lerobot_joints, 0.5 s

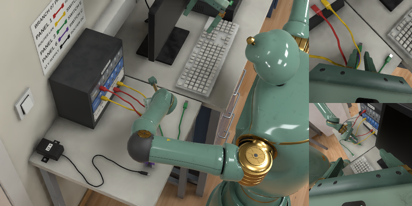R joints 7 103 13 120 -60 65 -60, 418 -276 307, 30 67 -67, 91 -41 0, 110. L joints 103 19 -117 108 -134 44 39, 476 -33 60, 32 -46 -83, -83 -56 0, 22. Torso joints 325. Base. Camera 72 947 1526, 23 -54 -81, -92 -40 1
{"right_j1.pos": 6.7, "right_j2.pos": 103.1, "right_j3.pos": 12.7, "right_j4.pos": 119.8, "right_j5.pos": -60.2, "right_j6.pos": 64.7, "right_j7.pos": -59.9, "right_grip.pos": 100, "left_j1.pos": 102.6, "left_j2.pos": 19.4, "left_j3.pos": -117.0, "left_j4.pos": 107.6, "left_j5.pos": -133.6, "left_j6.pos": 44.4, "left_j7.pos": 39.1, "left_grip.pos": 20, "t1.pos": 325.0, "forward.pos": 0.0, "left.pos": 0.0, "turn_left.pos": 0.0}

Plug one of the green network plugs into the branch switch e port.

{"right_j1.pos": 6.6, "right_j2.pos": 103.2, "right_j3.pos": 12.8, "right_j4.pos": 119.8, "right_j5.pos": -60.2, "right_j6.pos": 64.6, "right_j7.pos": -59.9, "right_grip.pos": 100, "left_j1.pos": 101.4, "left_j2.pos": 8.6, "left_j3.pos": -116.2, "left_j4.pos": 92.1, "left_j5.pos": -122.5, "left_j6.pos": 43.5, "left_j7.pos": 32.2, "left_grip.pos": 20, "t1.pos": 325.5, "forward.pos": -0.1, "left.pos": 0.0, "turn_left.pos": 0.0}
